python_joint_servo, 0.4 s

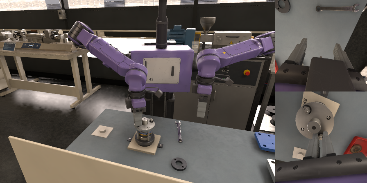R joints 137 29 47 114 -35 -75 156, 437 -112 129, 0 0 -100, 96 28 0, 12. L joints 131 50 63 123 -35 -98 -10, 397 157 171, 0 0 -100, -97 26 0, 70. Torso joints 725. Base. Camera 1064 -57 557, -91 -7 -41, -7 100 -2
right.servo_j([2.394, 0.506, 0.825, 1.984, -0.603, -1.315, 2.720])
right.gripper.move(0.012)
left.servo_j([2.284, 0.865, 1.104, 2.152, -0.615, -1.710, -0.166])
left.gripper.move(0.070)
torso.move(0.725)
base.move(0.000, 0.000, 0.000)

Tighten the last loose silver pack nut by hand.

right.servo_j([2.397, 0.506, 0.822, 1.988, -0.603, -1.311, 2.729])
right.gripper.move(0.024)
left.servo_j([2.283, 0.862, 1.104, 2.150, -0.616, -1.710, -0.167])
left.gripper.move(0.054)
